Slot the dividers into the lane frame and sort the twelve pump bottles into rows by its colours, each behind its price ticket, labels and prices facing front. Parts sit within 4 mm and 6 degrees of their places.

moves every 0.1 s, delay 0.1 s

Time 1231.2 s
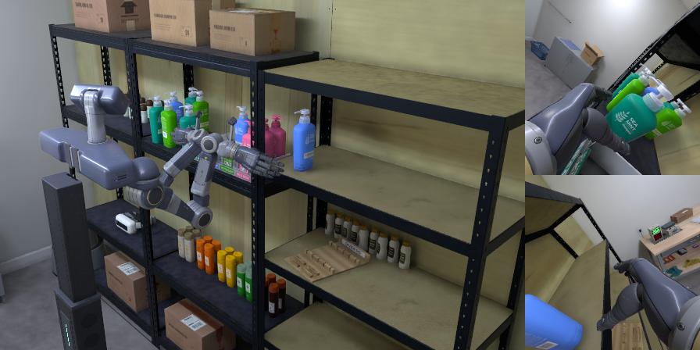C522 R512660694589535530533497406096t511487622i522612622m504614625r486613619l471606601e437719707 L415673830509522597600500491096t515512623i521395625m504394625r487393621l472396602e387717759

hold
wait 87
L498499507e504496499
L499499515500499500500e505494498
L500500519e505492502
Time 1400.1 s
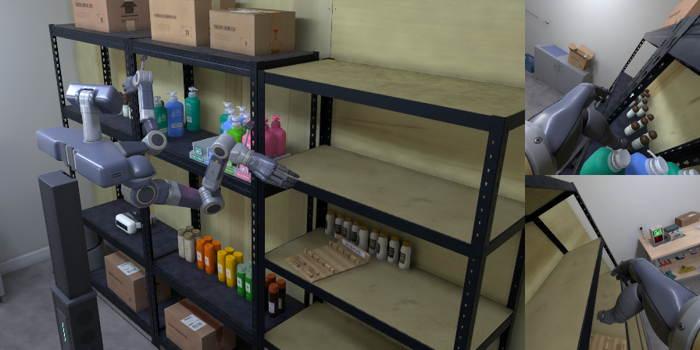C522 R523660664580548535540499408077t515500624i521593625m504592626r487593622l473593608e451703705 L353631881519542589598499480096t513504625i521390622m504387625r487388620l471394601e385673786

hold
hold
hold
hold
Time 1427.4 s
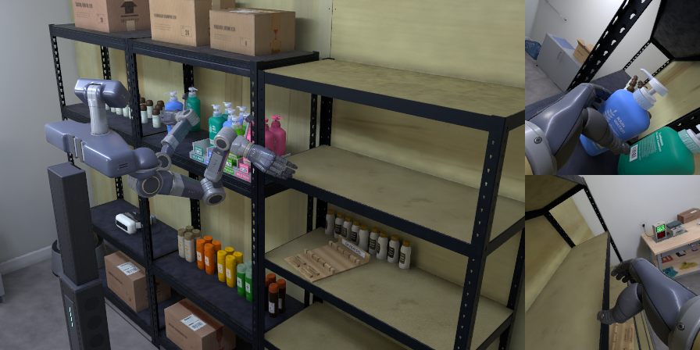C522 R522660687580548535540500408077t515500624i521593625m504592626r487593622l473593608e450703727 L387673911500523597600500500096t515512623i521395624m504394625r487393622l472398603e383700801

L498499504500500500500
hold
hold
Lt500496501i500503501m500502500r500502500l500502501
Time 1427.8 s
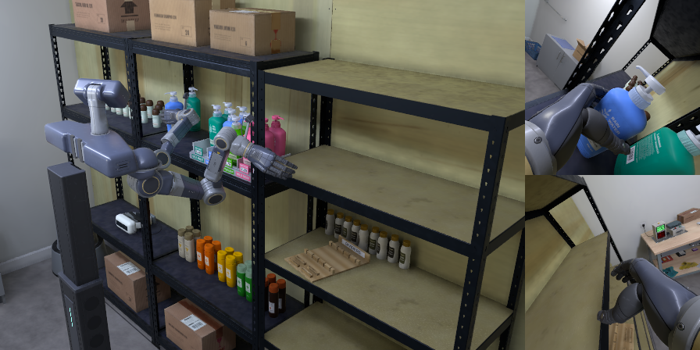C522 R522660687580548535540500408077t515500624i521593625m504592626r487593622l473593608e450703727 L387673913499523597600500501096t515512623i521395624m504394625r487393622l472398603e383699802

Lt500483502i500515502m500510500r500510500l500509504
Lt500489502i500516501m500512500r500512500l500510505
Lt500492501m500512500r500512500l500505502
Li500499500m500499500r500505500l499498499
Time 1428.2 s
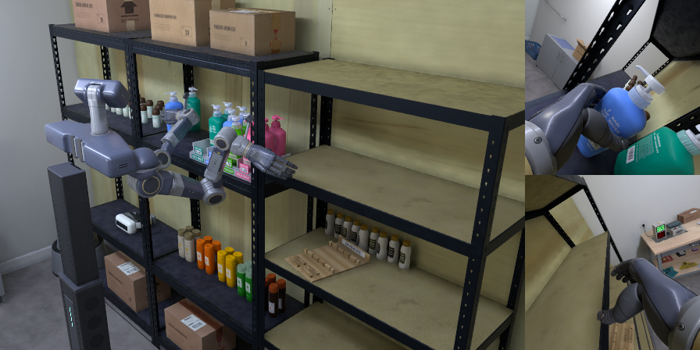C522 R523660687580548535540500408077t515500624i521593625m504592626r487593622l473593608e450703727 L387673913499523597600500501085t515505624i521406625m504404625r487404621l473408608e383699802

Lt501476501i500506502m500500501
Lt501458498i500515502m500504500r500504500
Lt502451495i499523501m500510500r500506501
Li499524501r500508501
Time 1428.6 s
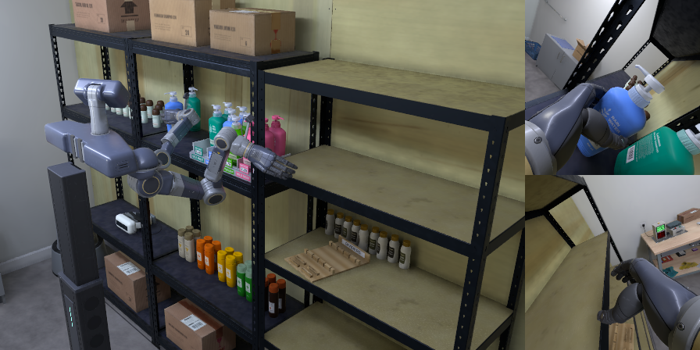C522 R523660687580548535540500408077t515500624i521593625m504592626r487593622l473593608e450703727 L387673913500523597600500500082t515501625i521404625m504404626r487403621l472405607e383699802

Lt502454493i499526500m500512499l500501501
Lr501508501
Li500525500
hold
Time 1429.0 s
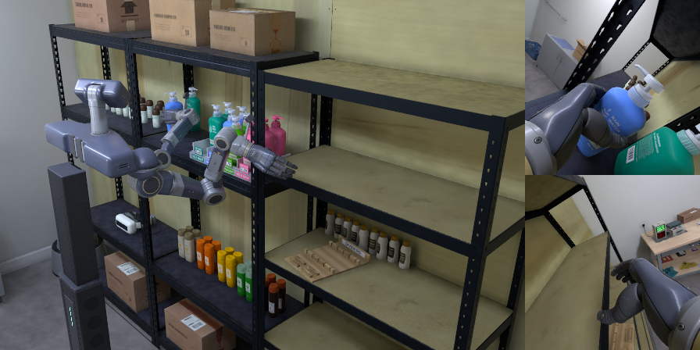C522 R522660687580548535540500408077t515500624i521593625m504592626r487593622l473593608e450703727 L387673913500523597600500500080t516501624i520406625m504405625r487405622l472406608e383699802

hold
R495499496 L498496499
R491500491 L499492499500501500500
R487500488 L500487496501502500500
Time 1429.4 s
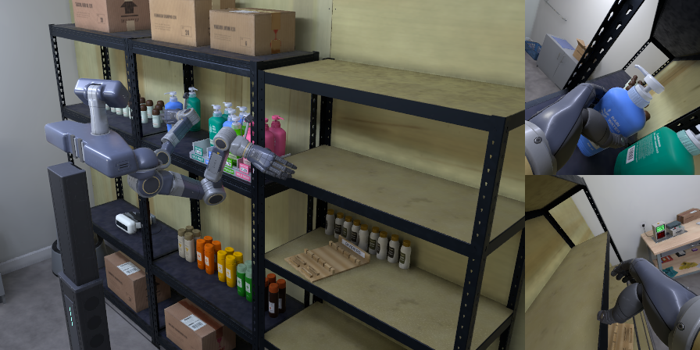C522 R521660686580548535540499408077t515500624i521593625m504592626r487593622l473593608e450703727 L387673914500524597600500500080t514501624i520406625m504405625r487404622l472406608e383699803

R485500486 L501483492501503500500
R487500486 L503483484501505500500
R490500487 L506485477501507500500e509506482
R493500491 L509488473500508500500
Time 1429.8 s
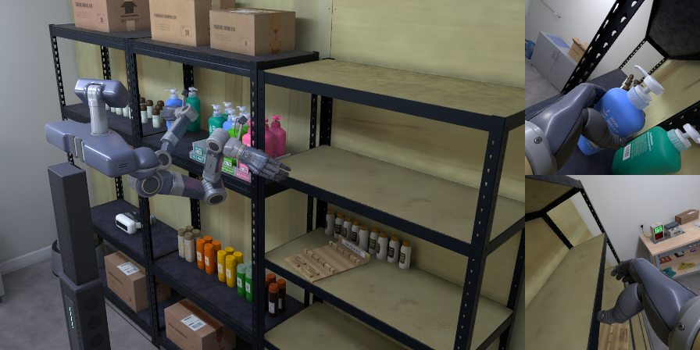C522 R516660681580548535540499408077t515500624i521593625m504592626r487593622l473593608e452702726 L389667908507523597600500492080t513501624i520406625m504405625r487404622l472406608e386700797

L510489470500509500500
L510489467501510500500
L511488464501511500500t506454494i500523500r501507500
L512487460500512500500
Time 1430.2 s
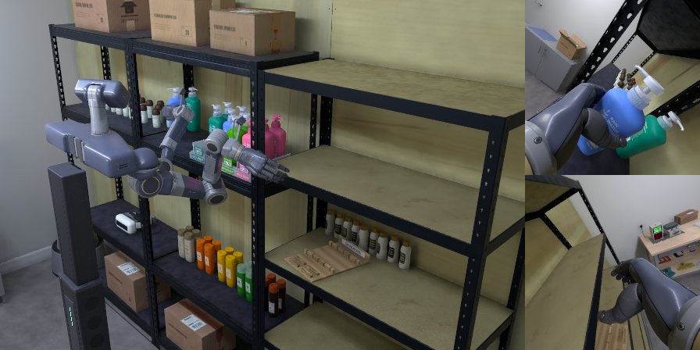C522 R515660680580548535540500408077t515500624i521593625m504592626r487593622l473593608e452702726 L395663894522522595597500477080t513501624i520406625m504405625r487404622l472406608e389706786

L514486457500514500500e507506468
L515485454500514500500e506504467
L515484453500513500500t507454494m500510500r500508501e504503469
L516484453501512500500e503502471
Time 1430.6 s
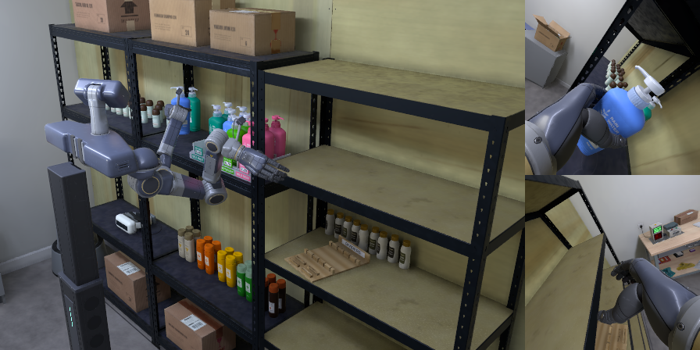C522 R515660680580548535540500408077t515500624i521593625m504592626r487593622l473593608e452702726 L403657874542523588590500457080t513501624i520406625m504405625r487404621l472406608e391708771

L517486453500511500500e502501472
L517486454500511500500e502499473
L516485454500512500500e501498473
L516484454500513500500e500498474
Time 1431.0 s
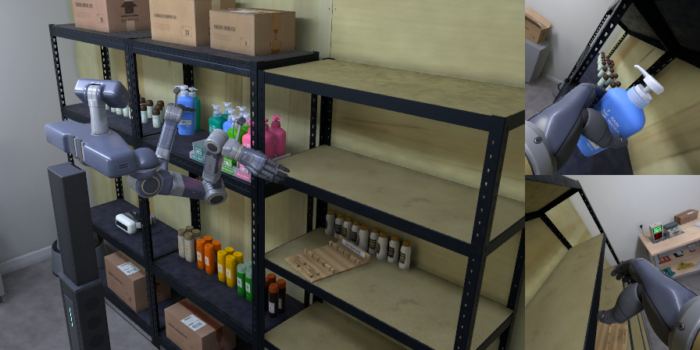C522 R515660680580548535540500408077t515500624i521593625m504592626r487593622l473593608e452702726 L412652853557523579581501441080t514501624i520406625m503405625r486404621l472406608e391708758

L516485454500514499500e499497474
L516486454500514499500e499496474
L517487454500514500500e498495476
L519489455500515500500e497496477
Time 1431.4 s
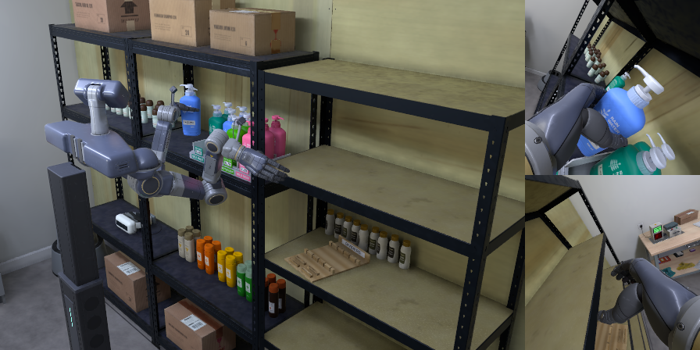C522 R515660680580548535540500408077t515500624i521593625m504592626r487593622l473593608e452702726 L420646832573522565567501425080t514501624i520406625m503405625r486404621l472406608e390707746

L521492456500516500500e495498477
L523496458500517500500e494500480
L525500459500517500500e492503482
L525505464500516500500e491508485
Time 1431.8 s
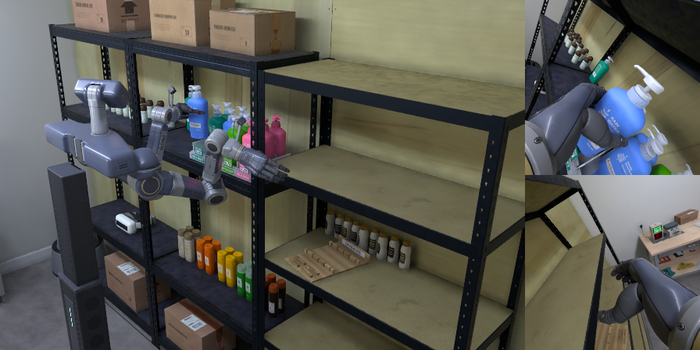C522 R515660680580548535540500408077t515500624i521593625m504592626r487593622l473593608e452702726 L432645812587522545546501411080t515501624i520406625m503405625r486404621l472406608e387707737

L525509469500516500500e491510489
L522509476500514500500
R498499500 L518507482500511500500
L515506494500507500500
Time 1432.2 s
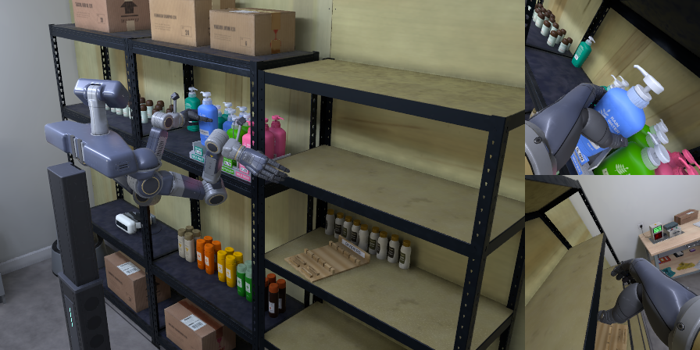C522 R516660680580548535540500408077t515500624i521593625m504592626r487593622l473593608e452702726 L444649799594523525526501403080t515501624i520406625m503405625r486405622l472406608e384710734

L514504506
L512503513
L510502513t504454494r502507500
L505501509
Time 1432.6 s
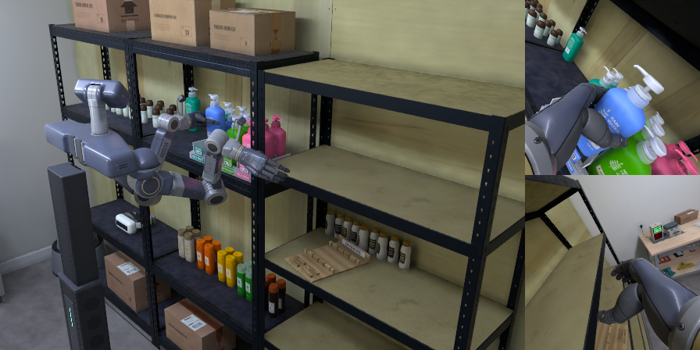C522 R516660680580548535540500408077t515500624i521593625m504592626r487593622l473593608e452702726 L451652803595523523524501403080t515501624i520406625m503405625r487405622l472406608e385711737

hold
hold
hold
hold
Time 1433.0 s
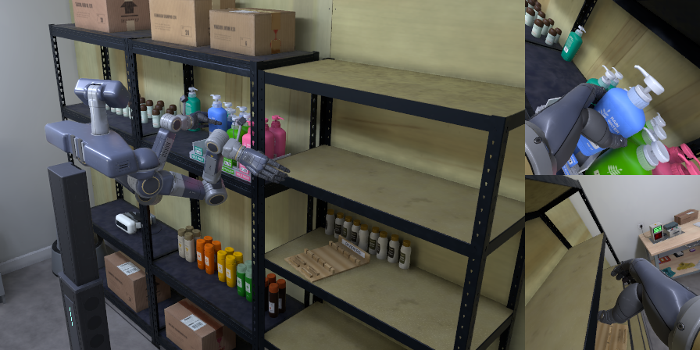C522 R516660680580548535540500408077t515500624i521593625m504592626r487593622l473593608e452702726 L451652804595523523524501403080t514501624i520406625m503405625r487404621l472406608e385711737

hold
hold
R498499502 L498498501
hold
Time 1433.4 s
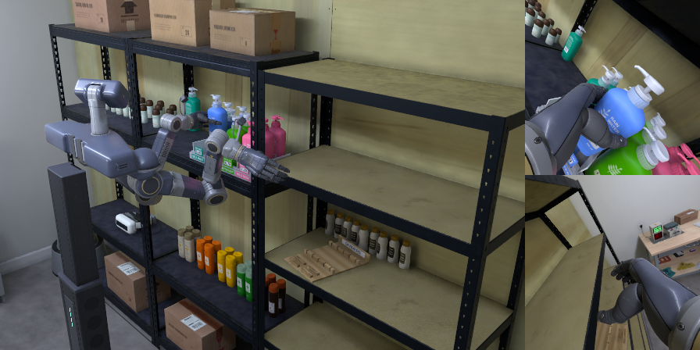C522 R516660680580548535540500408077t515500624i521593625m504592626r487593622l473593608e452702726 L451652804595523523524501403080t514501624i520406625m503405625r487404621l472406608e385711737

hold
hold
L497502500
L498508501
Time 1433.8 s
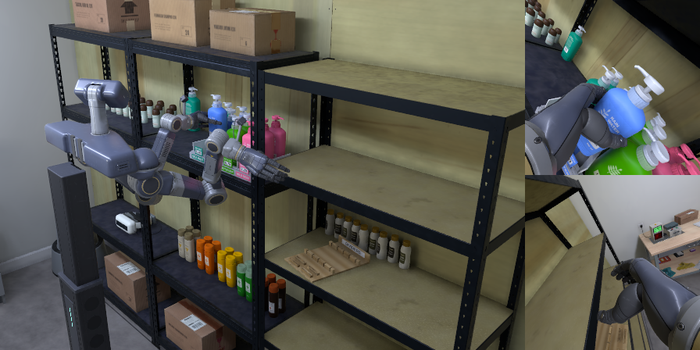C522 R516660680580548535540500408077t515500624i521593625m504592626r487593622l473593608e452702726 L451653804595523523524501403080t514501624i520406625m503405625r487404621l472406608e385711737

L499513501499500499500
L499515502
L500516503
L501516504r500508501
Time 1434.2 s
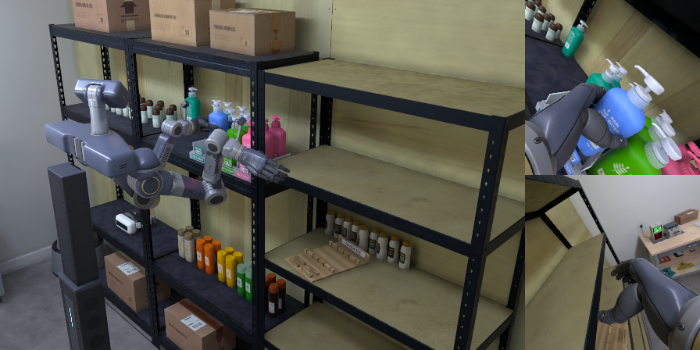C522 R516660680580548535540500408077t515500624i521593625m504592626r487593622l473593608e452702726 L452660805595522523524500403080t514501624i520406625m503405625r487404621l472406608e381717738

L501514504
L501513504
L500511502
L499509501
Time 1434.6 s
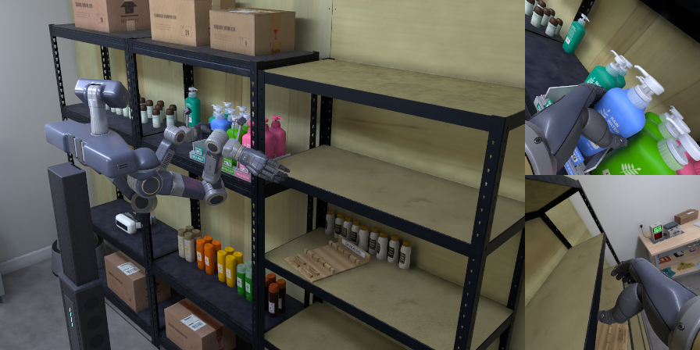C522 R516660680580548535540500408077t515500624i521593625m504592626r487593622l473593608e452702726 L454667807595522523524500403080t514501624i520406625m503405625r486404621l472406608e378722740

L498508500
L497506500
L497504499e497502498
L497502499e499500497
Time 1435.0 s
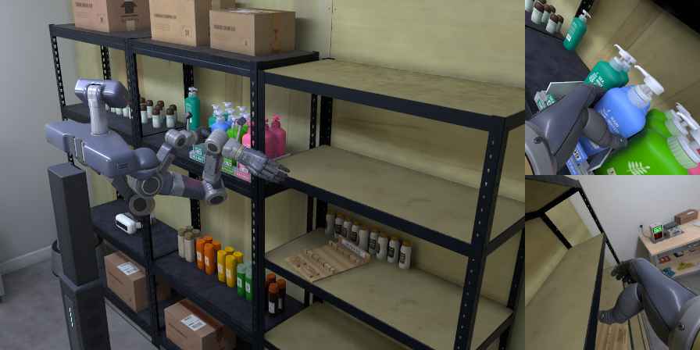C522 R516660680580548535540500408077t515500624i521593625m504592626r487593622l473593608e452702726 L454671807595522523524500403080t514501624i520406625m503405625r486404621l472406608e376724740

L497501499
L497499500
hold
hold
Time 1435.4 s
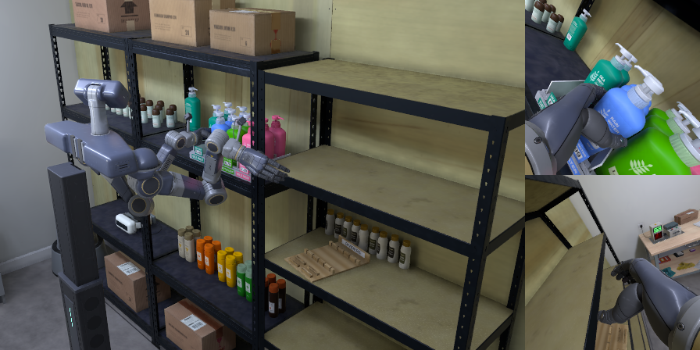C522 R516660680580548535540500408077t515500624i521593625m504592626r487593622l473593608e452702726 L454671807595522523524500403080t514501624i520406625m503405625r486404621l472406608e376724739

Lt498508499i500495500m500486499r500490499l500489495
Lt497514497i500492499m500482497r499485497l499490495
Lt497513497i500490498m500482497r499483496l499490495
Lt498512496i501490497m500488498r499489497l499494496
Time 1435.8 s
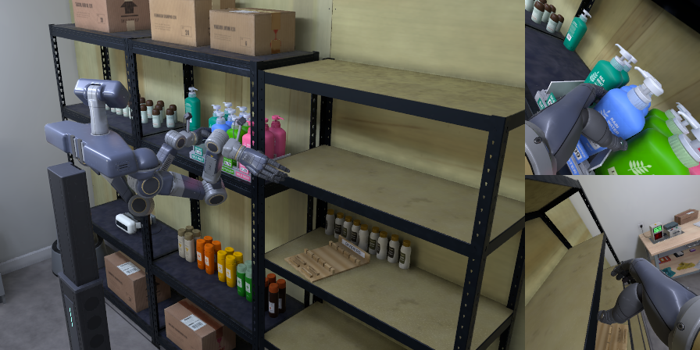C522 R515660680580548535540500408077t515500624i521593625m504592626r487593622l473593608e452702726 L454671807595522523524500403096t511511622i520399624m503389623r486391619l472397603e376724739

L499502500t500501500i501494499m500496501r500496500
L499502501t501494502i501498500m500500501r501499501
Lt502491503i501499500r501501502
Lt501492502i501497499r501501501
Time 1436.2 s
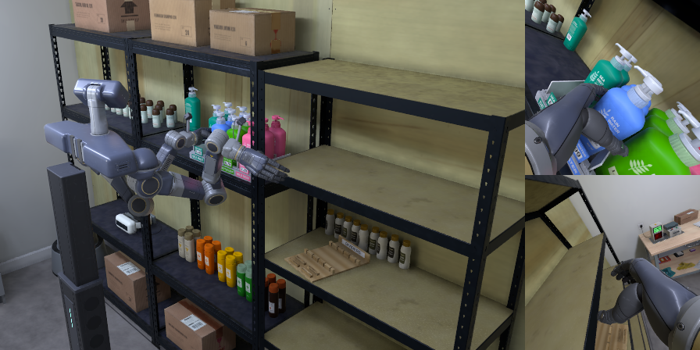C522 R516660680580548535540500408077t515500624i521593625m504592626r487593622l473593608e451702726 L454671807595522523524500403096t512510623i521393623m503386624r486387619l472396602e376724740

Lt501495501m501501500
hold
Li500498499
hold
L497500499
L494500496
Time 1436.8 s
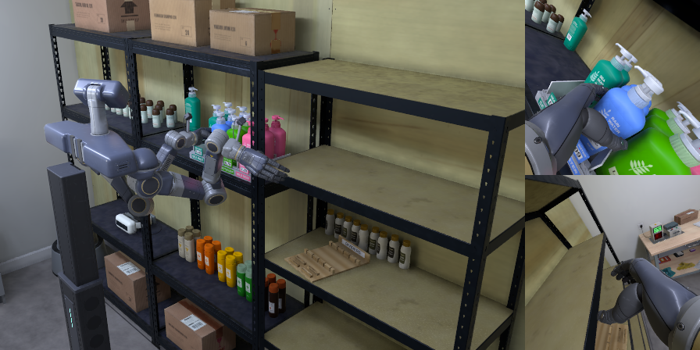C522 R515660680580548535540500408077t515500624i521593625m504592626r487593622l473593608e452702726 L454671807595522523524500403096t513505624i522389622m504387624r487388620l472396602e376724739

L489499492i500501500
L482499489i500501501
L477499490i500501501
L478499497
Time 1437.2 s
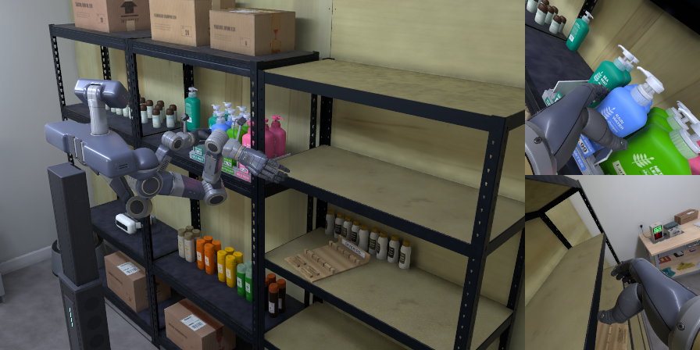C522 R516660680580548535540500408077t515500624i521593625m504592626r487593622l473593608e452702726 L449671803595522523524500403096t513505624i522389622m504387624r487388620l472396602e372727738

L480499505i500499500
L481499517
L480499528
R498499501 L477498537
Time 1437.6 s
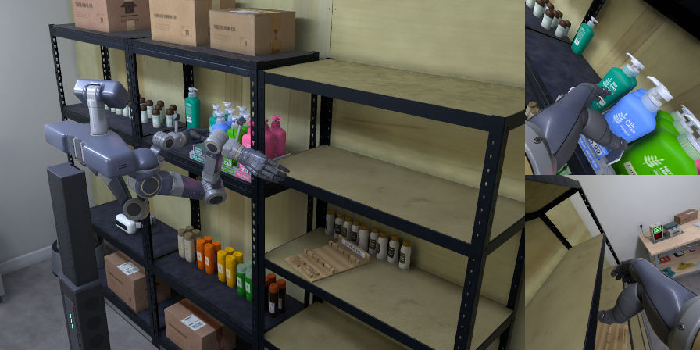C522 R515660680580548535540500408077t515500624i521593625m504592626r487593622l473593608e451702726 L440671808595522523524500403096t513505624i521390622m504387624r487388620l472396602e372728740

L474497542l499497498
L473497545
L473498546
L474498547500499500500
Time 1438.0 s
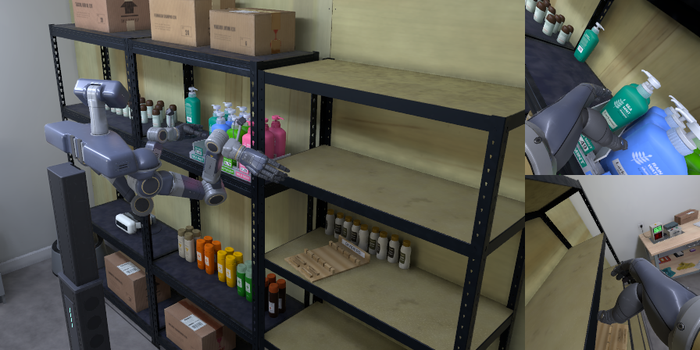C522 R515660680580548535540500408077t515500624i521593625m504592626r487593622l473593608e452702726 L430671827595522523524500403096t513505624i521390622m504387624r487388620l472395602e378726751

L476498548499498501500
L479499548e514486531
L480500549500498501500
L480500549500497501500
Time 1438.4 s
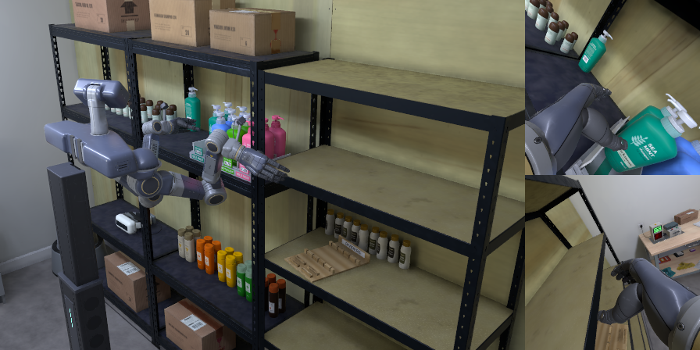C522 R515660680580548535540500408077t515500624i521593625m504592626r487593622l473593608e452702726 L421670849594524524525499403096t513505624i521390622m504387624r487388620l472395602e384721765

L481500549500496501500
L482501549500494501500
L483501549500491501500
L484500547500487500500
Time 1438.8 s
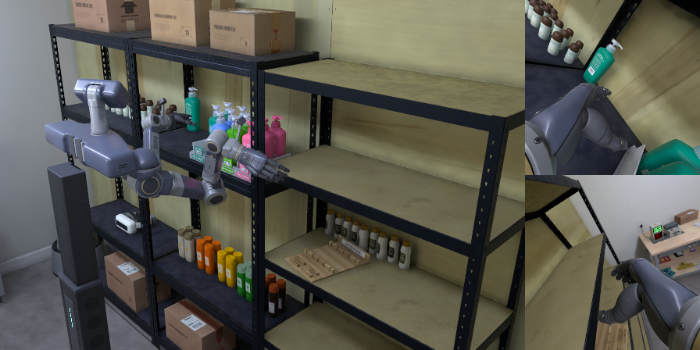C522 R515660680580548535540500408077t515500624i521593625m504592626r487593622l473593608e452702726 L414671872591526531532500405096t513505624i521390622m504387624r487388620l472395602e385716780

L484501547501484500500
L485502547501483500500
L485502547501483499500
L485502547501483499500
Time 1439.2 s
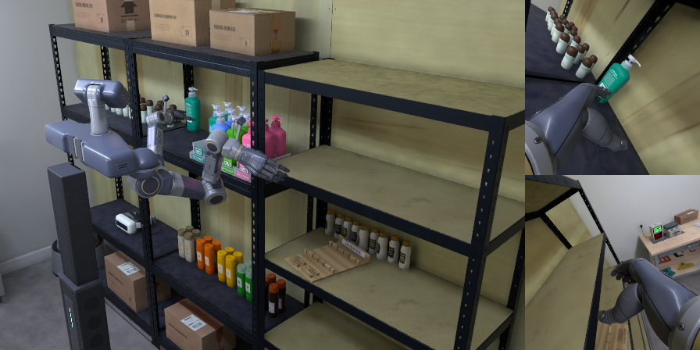C522 R515660680580548535540500408077t515500624i521593625m504592626r487593622l473593608e452702726 L407672894582526551553501415096t513505624i521390622m504387624r487387620l471395602e385711788

L485502547501483499500
L486502544501484498500
L487502540501485498500
L489501535501488499500
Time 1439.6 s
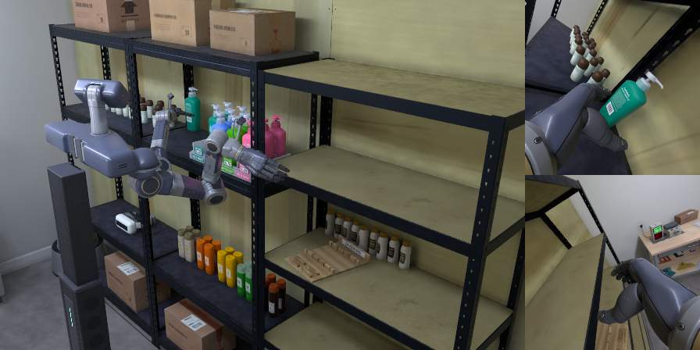C522 R515660681580548535540500408077t515500624i521593625m504592626r487593622l473593608e452702726 L401673916568524570572500430096t513505624i521390622m504387624r487387620l471395602e385703797

L493500529501490499500
L498500521500493499500
L503499514500497500500
L502499507
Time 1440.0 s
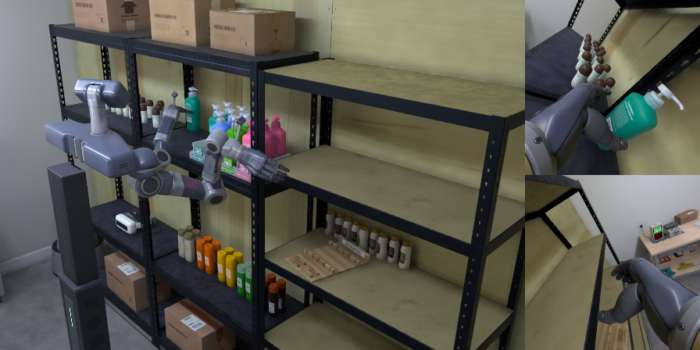C522 R515660681580548535540500408077t515500624i521593625m504592626r487593622l473593608e452702726 L399673929559523578580499440096t513505624i521390622m504387624r487387620l471394601e382698804

L500499501
hold
hold
hold
hold
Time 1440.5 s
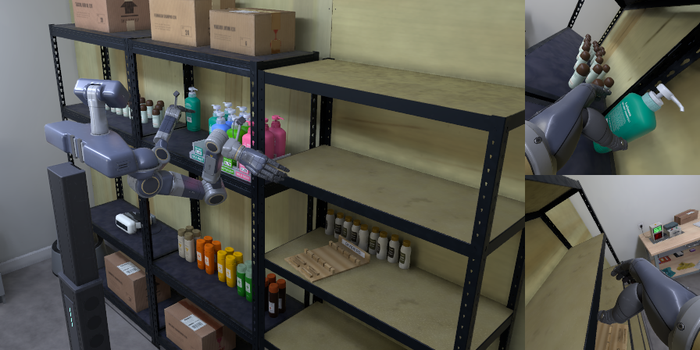C522 R515660680580548535540500408077t515500624i521593625m504592626r487593622l473593608e452702726 L400673930558523578580500440096t513505624i521390622m504387624r487387620l471394601e382698804

L499500498
hold
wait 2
L502498504t502507499i500505502m500507501r501506502l501501501
L507498511
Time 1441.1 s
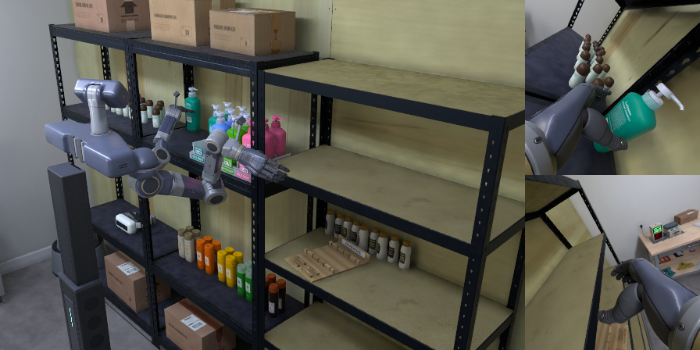C522 R515660680580548535540500408077t515500624i521593625m504592626r487593622l473593608e452702726 L400674930558523578580500440096t513505624i521390622m504387624r487388620l471394601e382697805

L509499514t502506499
L509500514500499499500
L508499513
L506499510
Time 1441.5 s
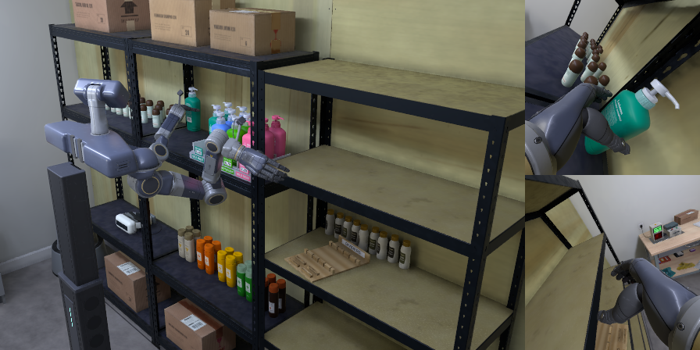C522 R515660681580548535540500408077t515500624i521593625m504592626r487593622l473593608e452702726 L405673936558523578581499441096t515512623i521395624m504393625r488393622l472395602e378693811

L505499507
L503499505
hold
L500499499
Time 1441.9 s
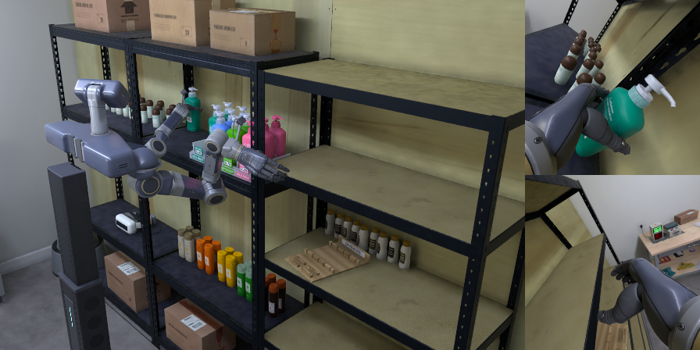C522 R515660681580548535540500408077t515500624i521593625m504592626r487593622l473593608e452702726 L407673940558523578581499441096t515512623i521395624m504393625r488393622l472395602e376690814

hold
hold
hold
hold
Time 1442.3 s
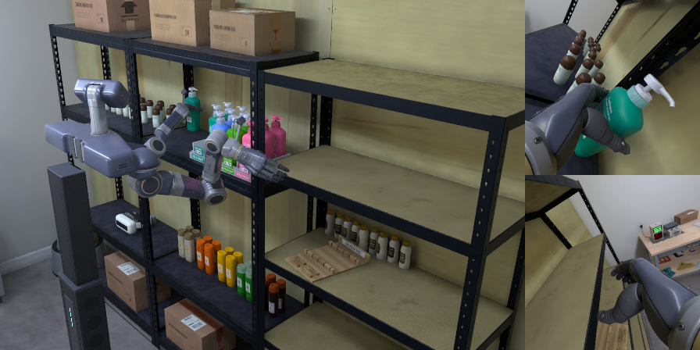C522 R515660681580548535540500408077t515500624i521593625m504592626r487593622l473593608e452702726 L408673940558523578581499441096t515512623i521394624m504393625r488393622l472395602e376690815

Li499500500
L499499497
hold
hold
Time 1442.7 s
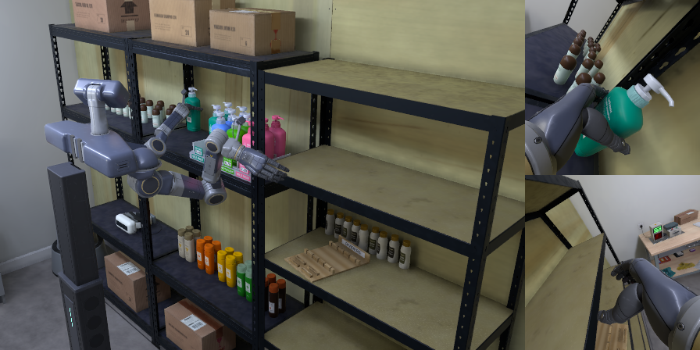C522 R515660681580548535540500408077t515500624i521593625m504592626r487593622l473593608e452702726 L408673940558522578581499441096t515512623i521394624m504393625r488393622l472395602e376690814

hold
Lt500487501m500509500r500508500l500506503
Lt500485501m500513500r500512500l500509505
Lt500487501m500513500r500511500
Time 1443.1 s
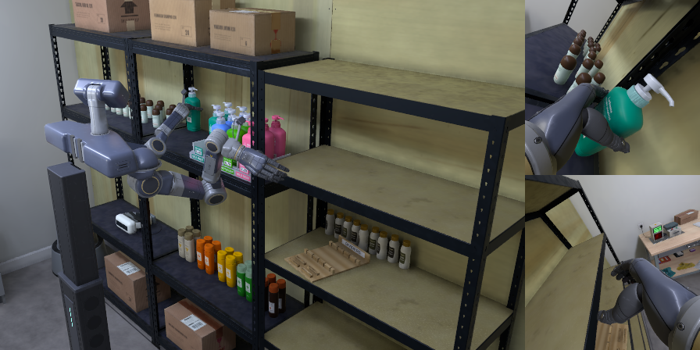C522 R515660681580548535540500408077t515500624i521593625m504592626r487593622l473593608e452702726 L408673940558522578580499441092t515503624i521394624m504400625r488400622l472400605e376690814

Li500505502m500501501r500502500l500502501
Lt501477502i500514504m500505501r500503500
Lt502459499i500522505m500510501r500505501
L497499499t502453496i500524504m500513500r500506501
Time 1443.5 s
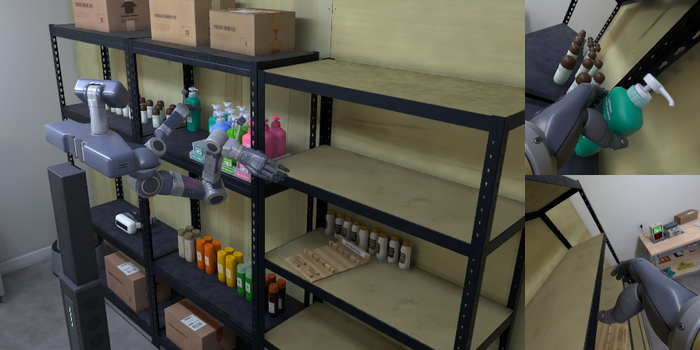C522 R515660680580548535540500408077t515500624i521593625m504592626r487593622l473593608e452702726 L408673940558522578581499441088t515502625i521397625m504402626r487402621l473404607e376690814

Lt502453494i500524504m500513499r500506501l499499500
hold
Li500520503m500513499
Lm500513500
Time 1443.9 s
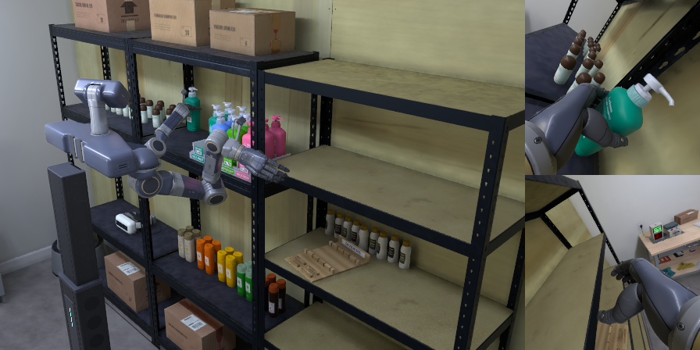C522 R515660680580548535540500408077t515500624i521593625m504592626r487593622l473593608e452702726 L408673940558522578581499441084t515500625i521399626m504402625r487403622l472404606e376690814

L498497499
L498493500501500501500
L497488499501501501500
L496485496501503500500
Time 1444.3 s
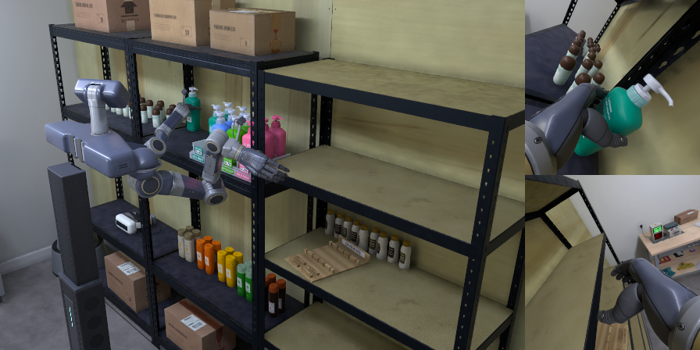C522 R515660681580548535540499408077t515500624i521593625m504592626r487593622l473593608e452702726 L408672941558523578580500440084t513500625i520400626m504402625r487402622l472404606e376689815

L498485491501505500500e508493494
L499488485500507500500e510497490
L499489481500509500500t506455494i500520503r501507501e510501487
L499493480500510500500e510502486
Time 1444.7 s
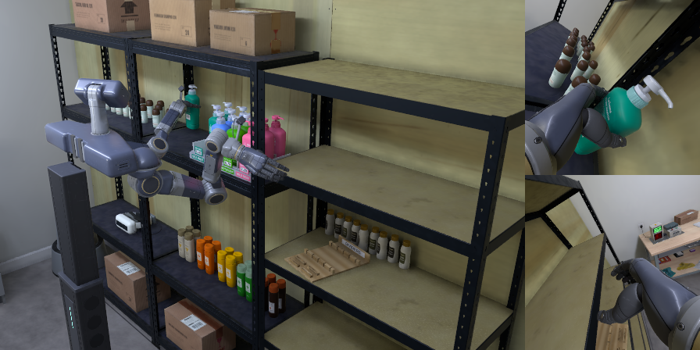C522 R515660681580548535540499408077t515500624i521593625m504592626r487593622l473593608e452702726 L408668936566523572574500432084t512500624i520400626m504402625r487402622l472404606e381689810

L499495479501512500500
L499495478501513500500
L498495477500514500500
L499494475500516500500t507455494i500519503m501515499
